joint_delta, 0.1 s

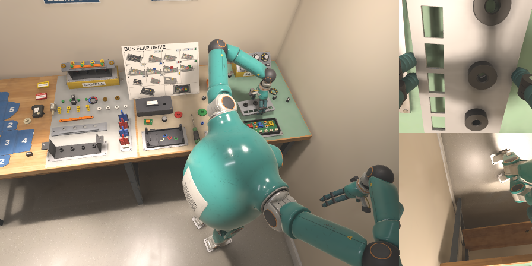R joints 2 133 20 126 -49 74 62, 290 -301 245, 0 0 -100, -93 36 0, 126, tips 0 -75 146, 12 74 147, -12 74 147. L joints 79 90 -84 117 -87 71 123, 376 361 53, -1 0 -100, 18 98 0, 96, tips 0 57 146, 12 -56 147, -12 -56 147. Torso joints 485. Base. Camera -441 -333 1217, 30 46 -83, 89 -44 8

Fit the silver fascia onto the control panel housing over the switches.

R499500500500500500499500 L537503528532534551520485t500469499i500524500m500524500 B500500500
